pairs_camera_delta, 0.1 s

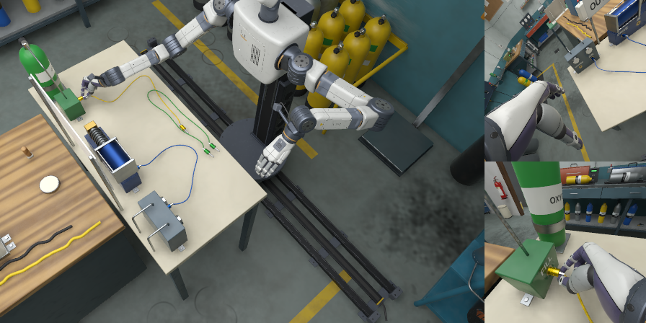R -744 -310 1823, -54 71 46, -65 -70 32, 0, tips 15 36 124, 16 56 126, 6 45 66, -10 42 59, -21 40 54. L 101 -1 1422, -6 46 88, 75 -56 35, 96, tips 15 12 123, 21 -106 124, 4 -106 125, -13 -107 122, -28 -104 102. Base. Camera 1567, 6 -46 -88

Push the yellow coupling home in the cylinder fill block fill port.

R: position x=+0 y=+1 z=+1 rotation rx=+0.0 ry=+0.0 rz=-0.1 grip=+8 thumb thumb_x=+0 thumb_y=-6 thumb_z=+1 index index_x=-2 index_y=+8 index_z=+0 middle middle_x=+0 middle_y=-2 middle_z=+8 ring ring_x=+0 ring_y=+0 ring_z=+2 little little_x=+0 little_y=-2 little_z=+2 | L: position x=+0 y=+0 z=+0 | base forward=+0 left=+0 turn_left=+0.0
